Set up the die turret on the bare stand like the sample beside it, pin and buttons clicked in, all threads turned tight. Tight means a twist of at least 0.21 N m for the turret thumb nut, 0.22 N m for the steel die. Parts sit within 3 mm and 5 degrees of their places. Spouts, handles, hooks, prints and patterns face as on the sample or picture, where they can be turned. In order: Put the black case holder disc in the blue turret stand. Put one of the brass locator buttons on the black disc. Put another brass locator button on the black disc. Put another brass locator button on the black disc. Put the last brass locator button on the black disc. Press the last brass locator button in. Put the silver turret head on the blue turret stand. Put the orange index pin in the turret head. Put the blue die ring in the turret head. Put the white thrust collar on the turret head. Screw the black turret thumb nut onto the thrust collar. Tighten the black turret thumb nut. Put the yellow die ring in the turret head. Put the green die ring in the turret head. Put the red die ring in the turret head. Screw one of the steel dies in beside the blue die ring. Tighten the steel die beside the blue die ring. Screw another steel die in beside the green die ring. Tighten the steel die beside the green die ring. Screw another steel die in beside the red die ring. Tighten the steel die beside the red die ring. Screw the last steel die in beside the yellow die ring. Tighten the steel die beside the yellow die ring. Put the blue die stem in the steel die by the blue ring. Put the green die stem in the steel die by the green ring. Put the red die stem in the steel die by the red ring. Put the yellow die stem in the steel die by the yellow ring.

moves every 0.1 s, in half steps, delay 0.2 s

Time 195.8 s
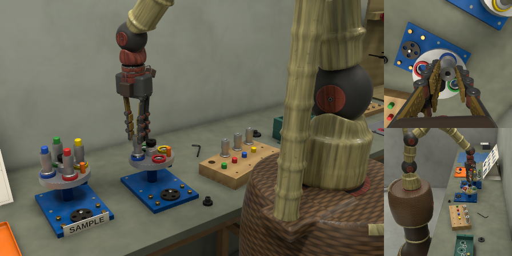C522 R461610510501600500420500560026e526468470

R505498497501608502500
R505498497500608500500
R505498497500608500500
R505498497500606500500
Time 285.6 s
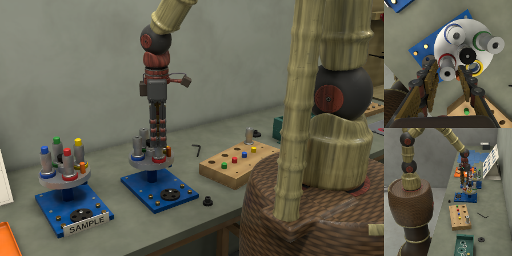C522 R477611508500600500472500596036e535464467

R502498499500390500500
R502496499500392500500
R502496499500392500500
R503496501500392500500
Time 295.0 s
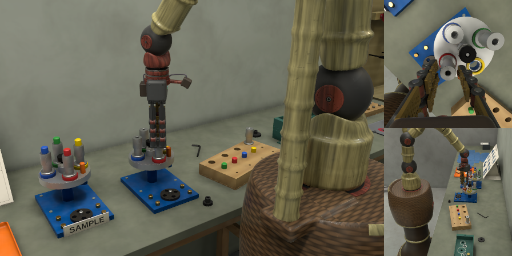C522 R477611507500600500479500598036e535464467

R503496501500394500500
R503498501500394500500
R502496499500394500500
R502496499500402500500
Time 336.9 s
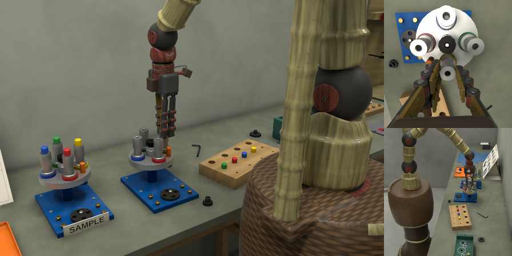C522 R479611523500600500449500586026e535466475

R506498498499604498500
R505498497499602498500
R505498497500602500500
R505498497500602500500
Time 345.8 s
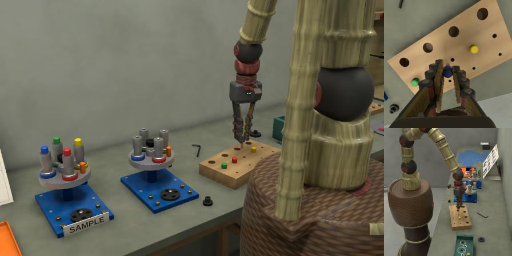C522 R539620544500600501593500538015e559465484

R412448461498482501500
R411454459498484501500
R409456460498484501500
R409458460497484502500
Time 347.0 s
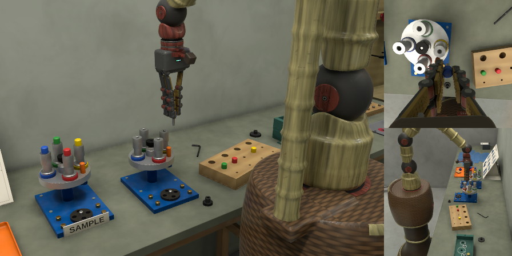C522 R482593519502600500573499569015e543458465

R424504465498476501500
R445522476499476503500
R470530486499482503500
R490528495499488503500
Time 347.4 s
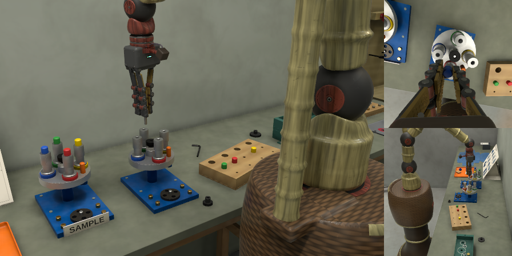C522 R464592511502600500560499580015e534461465

R499518498
hold
hold
R502498499
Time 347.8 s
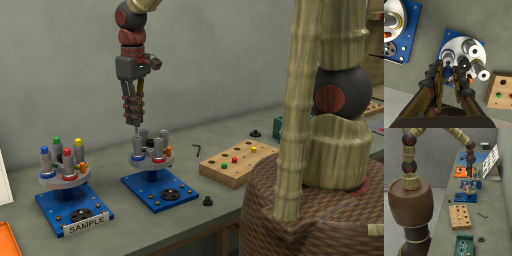C522 R461597510500600500554500584015e531463466

hold
hold
R503496501
R506496501
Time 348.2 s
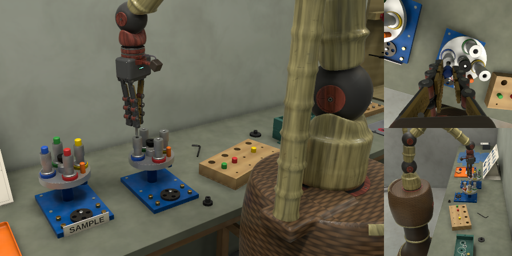C522 R461598510500600500554500584015e531463467

hold
hold
hold
R503502501
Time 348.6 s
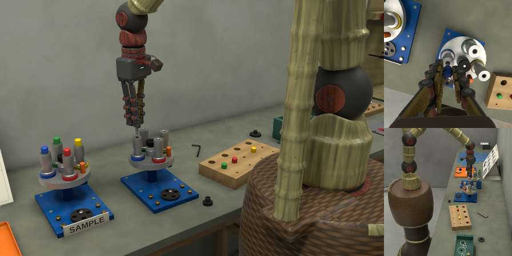C522 R461598510500600500554500584015e531463467

R503508501
R503512501
R503510501
R504508500
R504512500
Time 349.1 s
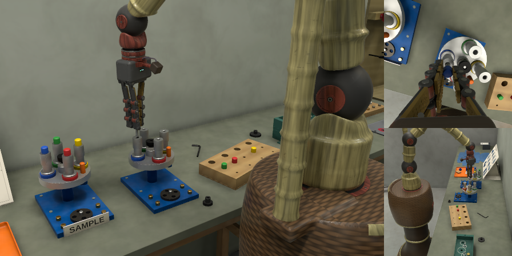C522 R461600510500600500554500584015e530464468

R502522499
R502530499
R503524501
R503512501
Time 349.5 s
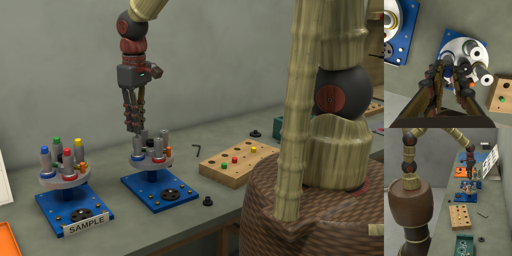C522 R461604510500600500554500584015e528466469

hold
hold
R504500500500500500510
R504500500500500500509
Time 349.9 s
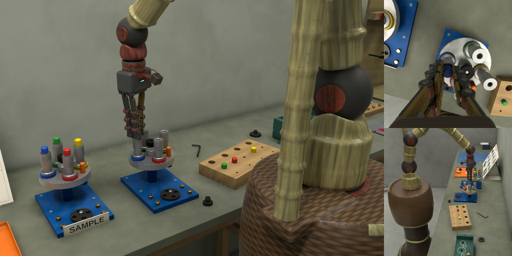C522 R461607510500600500554500584015e527467470

hold
hold
hold
hold
hold
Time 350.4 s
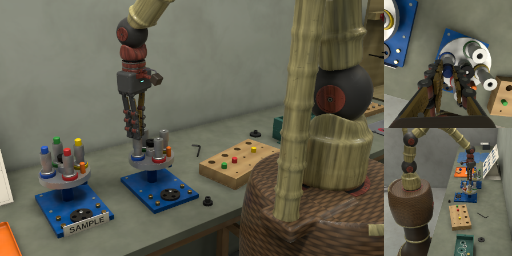C522 R461607511501600500554500584023e527467470

hold
R502494499
R502488499
R502476499
R503466498
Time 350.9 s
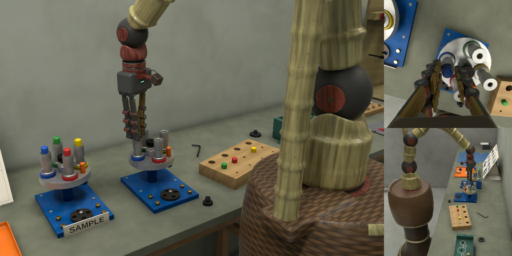C522 R461607510501600500554500584025e527467469

R504466500
R503474501
R501482502
hold
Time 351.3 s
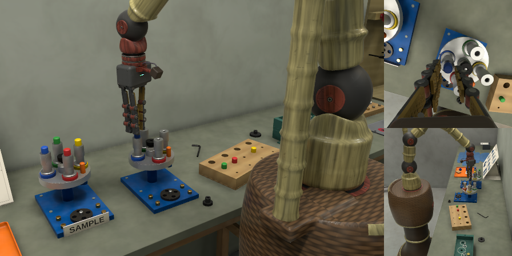C522 R461601510500600500554500584025e530464468

hold
hold
hold
R503496498
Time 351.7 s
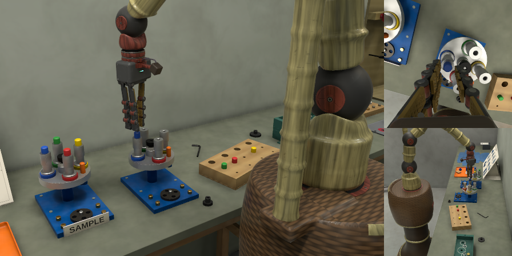C522 R461600511500600500554500584025e530464468

R505496497
hold
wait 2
R503486501500500500503
R507476500
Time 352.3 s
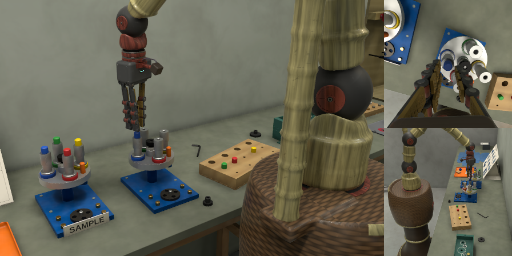C522 R461600510500600500554500584025e530464467

R522468505
R543470508500502500500
R566484515500504500500
R585502519500504500500
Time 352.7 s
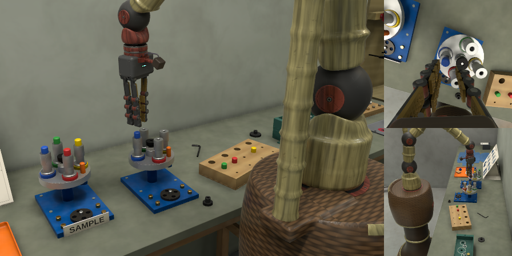C522 R465595511500600500555500584028e535461466

R597518522
R597528522500502500500
R597536522500504500500
R595540520
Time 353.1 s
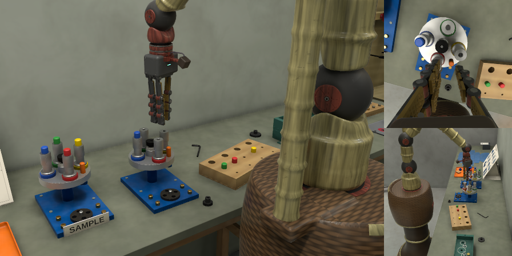C522 R484598516500600500556500583028e544459466

R594542521
R594544521501502497500
R591548521
R590552519502502499500
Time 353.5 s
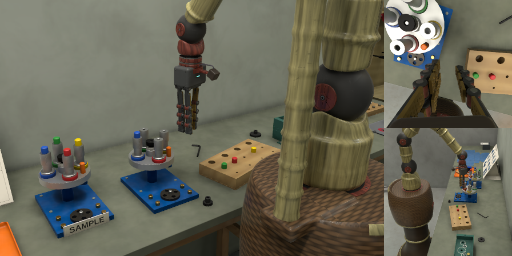C522 R503608521500600499558501581028e549460469

R585558519502502499500
R579562517502502499500
R561566514502504499500
R543562508
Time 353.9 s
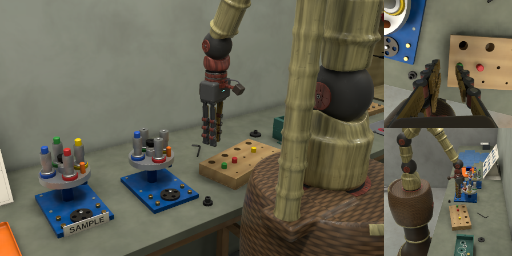C522 R519619524499600499559501581028e552462474

R522548505
R508530502
R502512499
hold
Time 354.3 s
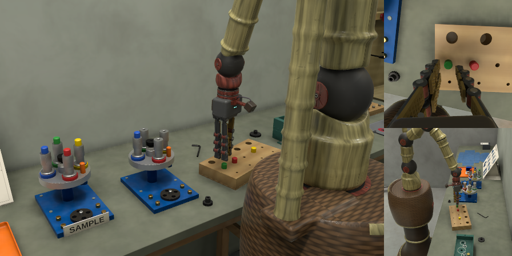C522 R527631526500600499560501580028e551468483

R502496499
hold
hold
hold
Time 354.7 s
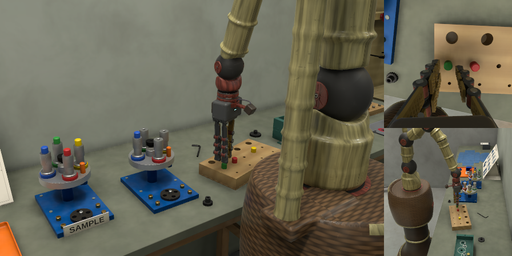C522 R527632526500600500560500580028e550470484

R500498500
R500498500
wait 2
R502504499
R503512501
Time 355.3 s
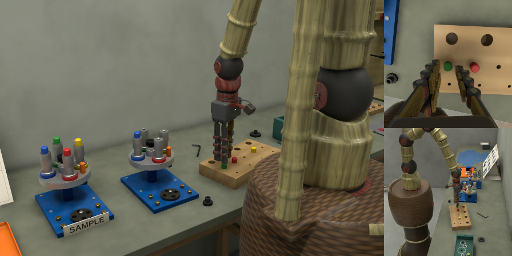C522 R526632526500600500560500580028e550470485

R503522501
R503526501
R503524498
R502516499
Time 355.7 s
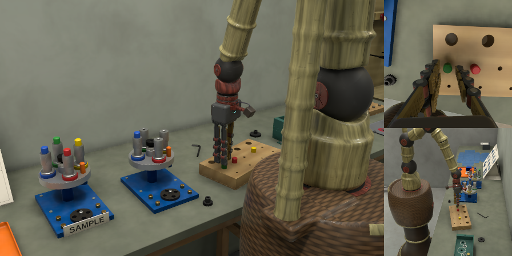C522 R526636527500600500560500580028e548473488

R502506499
R502500499
hold
R502498499
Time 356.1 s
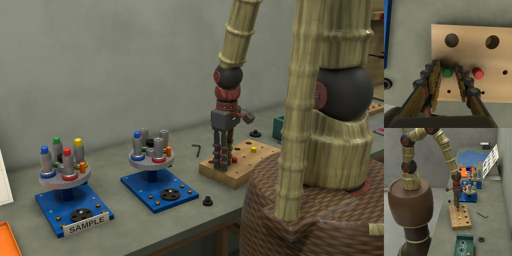C522 R526639527500600500560500580028e548474489

R502498499500502500472
hold
R502496499500500500500
hold
hold
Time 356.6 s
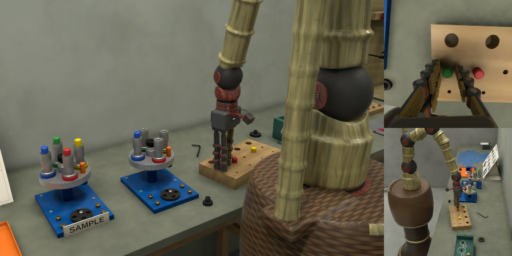C522 R526639527500600500561500579028e548474489

hold
hold
hold
hold
